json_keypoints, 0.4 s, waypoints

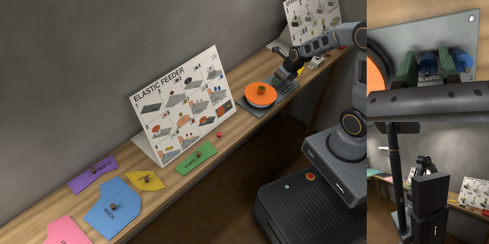R 115 -396 844, 11 -32 -94, -94 -33 0, 36. Base. Camera 994 497 1906, -28 -60 -75, -91 42 0
{"arm": {"points": [101.7, -357.3, 956.8, 141.5, -386.7, 843.9, 88.8, -405.0, 843.9]}, "base": [0.0, 0.0, 0.000]}

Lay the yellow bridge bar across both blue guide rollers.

{"arm": {"points": [100.6, -358.0, 993.4, 140.3, -386.6, 880.3, 87.7, -405.1, 880.3]}, "base": [-0.1, 0.0, 0.000]}
